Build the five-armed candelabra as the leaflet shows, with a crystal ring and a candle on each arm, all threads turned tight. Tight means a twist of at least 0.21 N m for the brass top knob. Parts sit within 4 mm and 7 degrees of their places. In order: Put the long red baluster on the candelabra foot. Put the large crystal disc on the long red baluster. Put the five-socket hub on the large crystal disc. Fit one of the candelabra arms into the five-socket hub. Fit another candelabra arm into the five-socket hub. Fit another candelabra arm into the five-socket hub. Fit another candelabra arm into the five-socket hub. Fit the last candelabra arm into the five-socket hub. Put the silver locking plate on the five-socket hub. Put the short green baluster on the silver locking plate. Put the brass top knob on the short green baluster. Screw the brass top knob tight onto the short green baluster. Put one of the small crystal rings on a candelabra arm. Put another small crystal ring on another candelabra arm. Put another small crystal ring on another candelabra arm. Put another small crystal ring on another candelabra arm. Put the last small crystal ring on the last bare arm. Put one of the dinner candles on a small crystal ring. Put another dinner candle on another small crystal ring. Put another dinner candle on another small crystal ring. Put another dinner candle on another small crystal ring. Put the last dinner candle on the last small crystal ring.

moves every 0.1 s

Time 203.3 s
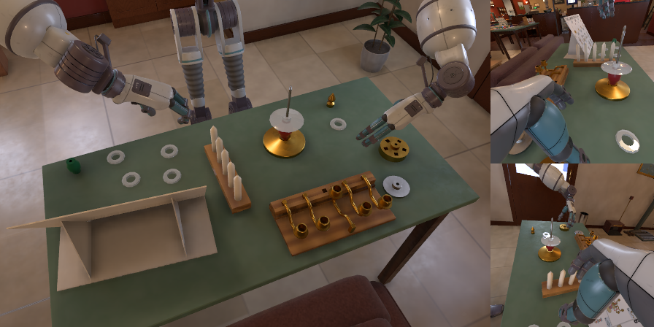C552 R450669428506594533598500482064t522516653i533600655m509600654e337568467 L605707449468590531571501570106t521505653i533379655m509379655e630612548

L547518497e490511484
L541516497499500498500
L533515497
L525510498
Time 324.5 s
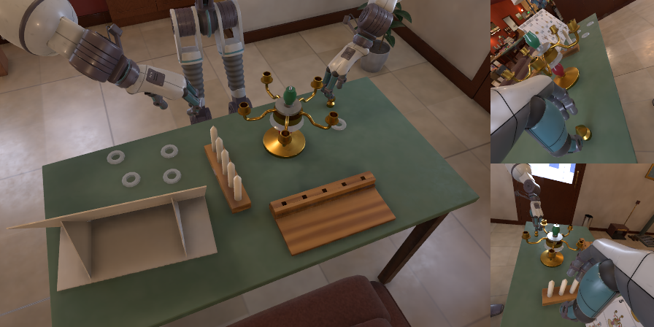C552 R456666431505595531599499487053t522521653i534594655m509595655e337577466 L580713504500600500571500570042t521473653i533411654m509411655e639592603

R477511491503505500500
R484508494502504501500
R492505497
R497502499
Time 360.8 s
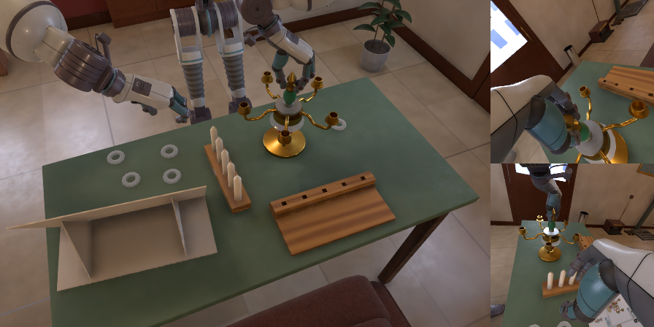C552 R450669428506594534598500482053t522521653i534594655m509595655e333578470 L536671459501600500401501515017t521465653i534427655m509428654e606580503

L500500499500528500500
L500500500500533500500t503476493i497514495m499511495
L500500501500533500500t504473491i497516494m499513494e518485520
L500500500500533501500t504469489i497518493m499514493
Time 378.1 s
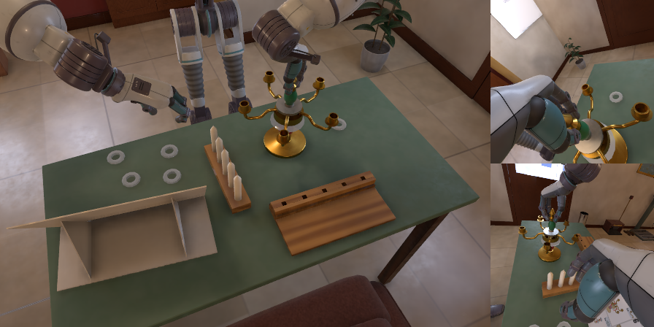C552 R450668428506594534598500482053t522521653i534594655m509595655e333578470 L535671459500600500458500409016t521462652i534425654m508427654e599572497

L501499500500505500500t504470489
L501499499
hold
Lt502480494i497513495m500509496
Lt500495499i499503499m500502499
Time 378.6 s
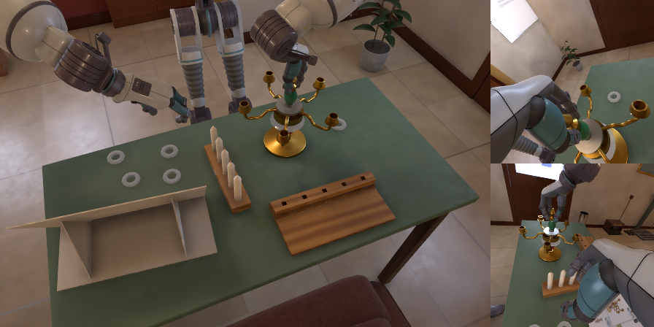C552 R450668428506594534598500482053t522521653i534594655m509595655e333578470 L535671459500600501457501410016t521463653i534425654m508427654e599572497

Lt500501500i500499500m500499500
hold
Lt500500499
Lt500500499i500500499m500500499
Lt500503500i500497500m500497500
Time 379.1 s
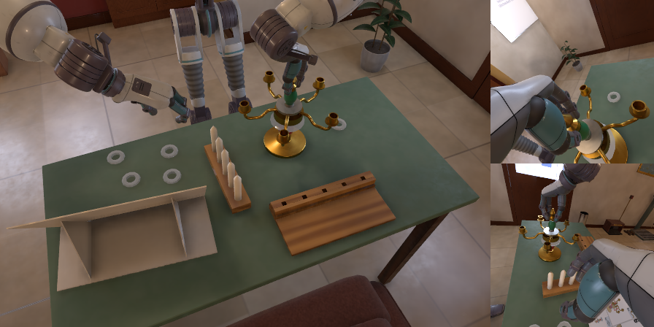C552 R450669428506594534598500482053t522521653i534594655m509595655e333578470 L536671459500600501457501410021t520465652i534423655m508425654e599572497

Lt501507501i500491500m500490500
Lt501508501i499490500m501486500
Lt501504501i499494500m501490500
Lt501500500m501497500
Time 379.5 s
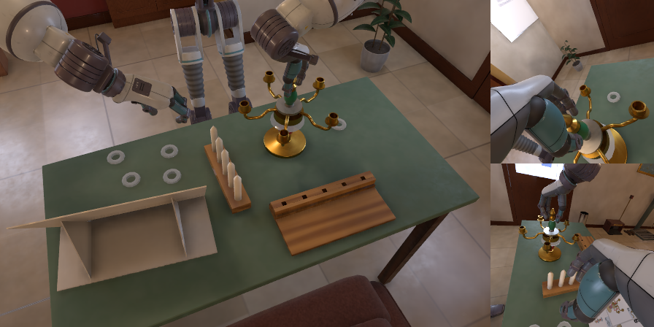C552 R450669428506594534598500482053t522521653i534594655m509595655e333578469 L536671458500600500457500410039t521472653i534413654m508412654e599572497

Lt500498500
L500500500500497500500
L500500500500486500500e504501503
L501500500500476500500
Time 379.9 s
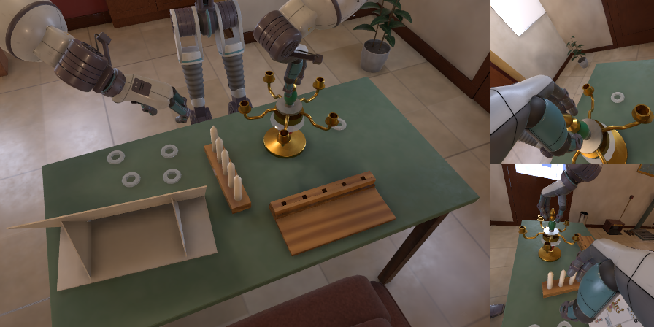C552 R450669428506594534598500482053t522521653i534594655m509595655e333578470 L536671458500600500469500405037t521471653i533413655m509413654e600572497

L501500500500471500500
L501500500500471500500e513505511
L501500500500471500500
L500500500500471501500e516503515
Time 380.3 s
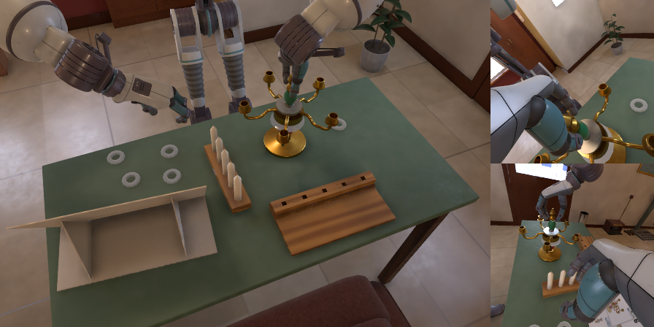C552 R450669428506594534598500482053t522521653i534594655m509595655e333578470 L536671458501600500511500401037t521471653i533413655m509413654e605574502

L500500500500471501500
L501499500499471501500
L501500500499471501500e518502520
L501500500500471501500
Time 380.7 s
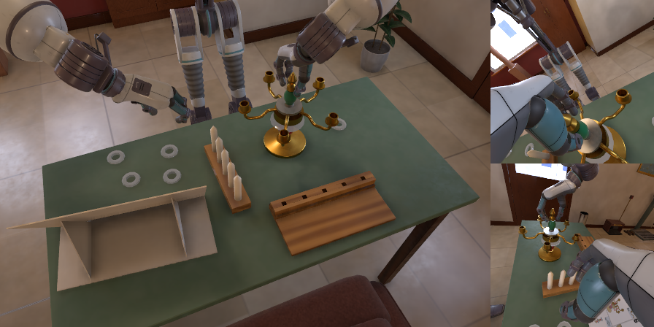C552 R450668428506594534598500482053t522521653i534594655m509595655e333578470 L536671459501600500551499414037t521471653i533413655m509413654e611576509

L500499500500471501500
L500500500500471501500e519501523
L500500500499471501500
L501500500499471501500
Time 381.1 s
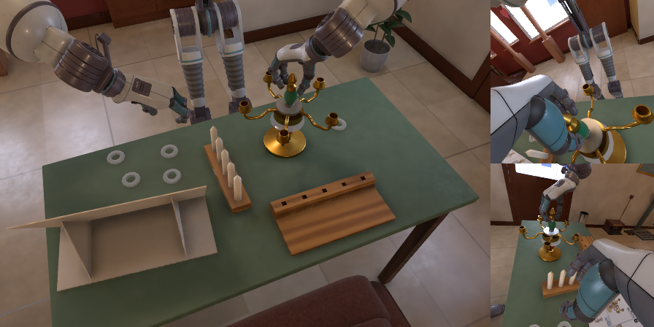C552 R450669428506594534598500482053t522521653i534594655m509595655e333578470 L536671458501600500582499442037t521471653i533413655m509413654e618576518

L501499501499471501500e517498526
L501499501499471501500
L500499500499471501500e515494525
L500501501500471501500
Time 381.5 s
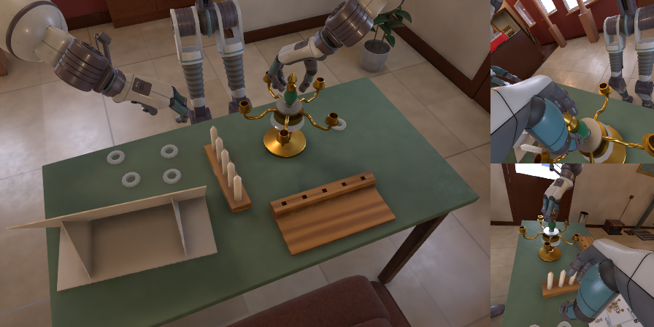C552 R450669428506594534598500482053t522521653i534594655m509595655e333578470 L536671459501600501598499481037t521471653i533413655m509413654e625575528

L500500500499471501500e512492524
L500499500499471501500
L500499501499471501500e508484520
L500501502499471501500e508490519
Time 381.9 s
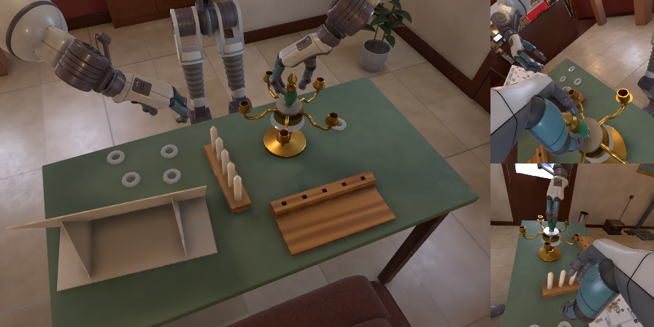C552 R450669428506594534598500482053t522521653i534594655m509595655e333578470 L536672459501600501597499523037t521471653i533413655m509413654e628570536

L500499501499472500500e510500521
L500498500499475501500
L500499500499485501500
hold
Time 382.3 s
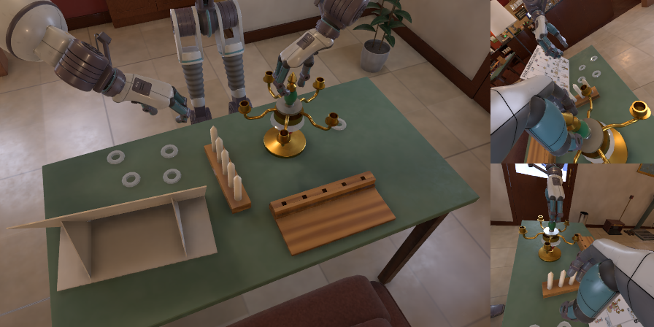C552 R450668428506594534598500482053t522521653i534594655m509595655e333578470 L536671459500600501587500550037t521471653i533413655m509413654e631568542

hold
hold
L500500500
hold
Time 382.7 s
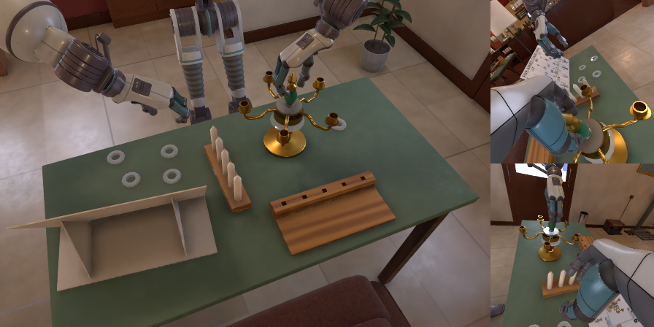C552 R450669428506594534598500482053t522521653i534594655m509595655e333578470 L536671459500600500587500550037t521471653i533413655m509413654e631568542

L500500501500494500500e501500503
L500501500500484500500e502498505
L500501500500478500500
L499500501500477500500
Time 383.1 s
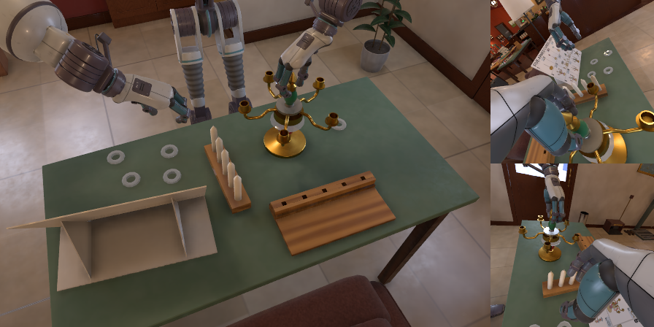C552 R450669428506594534598500482053t522521653i534594655m509595655e333579469 L536672459500600501573499568037t521471653i533413655m509413654e631567544

L499498501499477500500
L500500501500475499500
L501501500500473499500
L501500500499472500500
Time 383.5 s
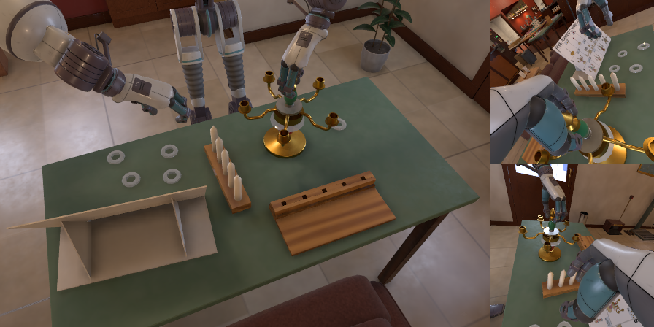C552 R450669428506594534598500482053t522521653i534594655m509595655e333578470 L536672459500600501544499590037t521471653i533413655m509413654e633574547

L500500500499471500500
L500500500499471499500e497518491
L499500500499471499500
L499500500499471499500e492512480
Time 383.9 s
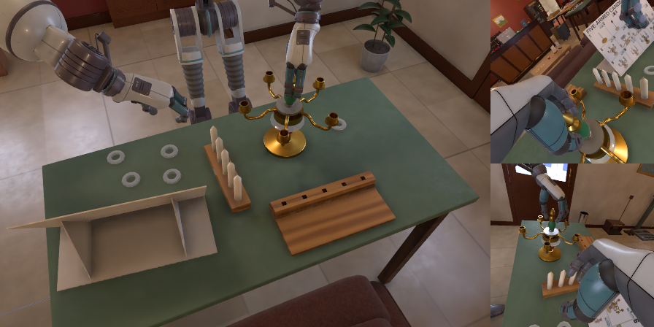C552 R450668428506594534598500482053t522521653i534594655m509595655e333578470 L536671459500600500503500600037t521471653i533413655m509413654e633582544

L499501500500471499500
L499501500500471499500
L500501501500471499500e485509469
L500501501500471499500
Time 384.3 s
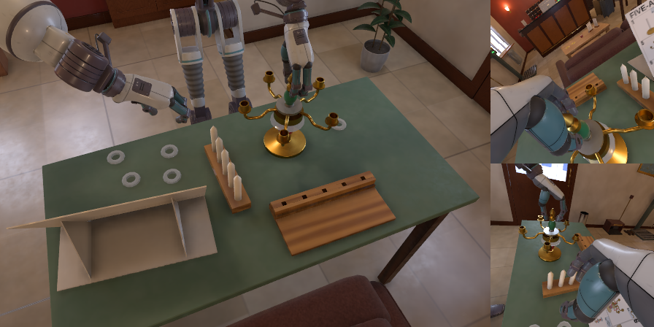C552 R450669428506594534598500482053t522521653i534594655m509595655e333578469 L536671459499600499461500592037t521471653i533413655m509413654e628587534

L500500500501471499500
L499500500501471499500e479509467
L499501500501471498500
L499501501501471498500
